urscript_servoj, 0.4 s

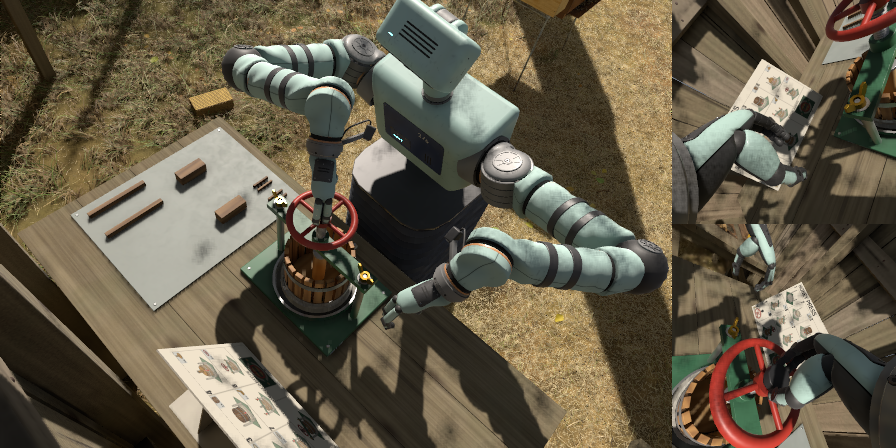R joints 116 41 -54 103 113 -103 82, 487 55 301, 0 0 -100, 76 65 0, 27, tips 8 19 104, 19 59 105, 3 59 105. L joints 98 103 -59 119 122 -77 44, 507 295 259, -1 0 -100, -93 37 1, 43, tips 13 -12 105, 17 -67 105, 4 -67 105. Torso joints 122. Base. Camera 870 415 1042, -43 -36 -83, -73 68 8
servoj([2.0279, 0.7159, -0.9473, 1.8058, 1.9766, -1.8001, 1.4297]) # right
rq_move(169) # right
set_thumb([0.008, 0.019, 0.104]) # right
set_index([0.019, 0.059, 0.105]) # right
set_middle([0.003, 0.059, 0.105]) # right
servoj([1.7133, 1.8050, -1.0254, 2.0730, 2.1300, -1.3421, 0.7724]) # left
rq_move(118) # left
set_thumb([0.013, -0.012, 0.105]) # left
set_index([0.017, -0.067, 0.105]) # left
set_middle([0.004, -0.067, 0.105]) # left
set_torso([0.122])
set_base([0.000, 0.000, 0.0000])

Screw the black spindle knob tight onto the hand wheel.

servoj([2.0344, 0.7165, -0.9514, 1.8076, 1.9809, -1.8024, 1.4416]) # right
rq_move(158) # right
set_thumb([0.008, 0.018, 0.104]) # right
set_index([0.019, 0.062, 0.105]) # right
set_middle([0.003, 0.062, 0.105]) # right
rq_move(117) # left
set_thumb([0.013, -0.011, 0.105]) # left
set_index([0.017, -0.068, 0.105]) # left
set_middle([0.004, -0.068, 0.105]) # left
set_base([0.000, 0.000, -0.0002])
